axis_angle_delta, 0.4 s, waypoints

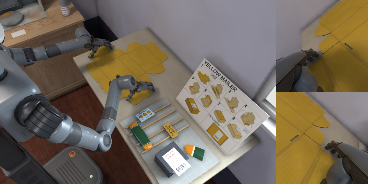R 608 -142 854, -8 1 -100, 99 -13 -8, 96, tips 17 -37 106, 32 129 107, 6 132 106, -21 131 104. L 663 292 852, -7 1 -100, -99 13 7, 96, tips 17 36 107, 32 -130 106, 6 -133 106, -21 -131 104. Base. Camera 21 -731 2019, 41 42 -81, 71 -70 0

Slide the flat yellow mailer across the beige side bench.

right position: -0.2 0.4 -0.8; rotation: -0.06 -0.99 -0.13 0.4; thumb: 0.0 0.0 0.0; index: 0.0 0.0 0.0; middle: 0.0 0.0 0.2; ring: 0.0 0.0 0.0
left position: -0.2 -0.3 -0.6; thumb: 0.0 0.1 -0.1; index: 0.0 0.0 0.0; middle: 0.0 0.5 0.4; ring: 0.0 0.0 0.0
base: 0.0 0.0 0.0
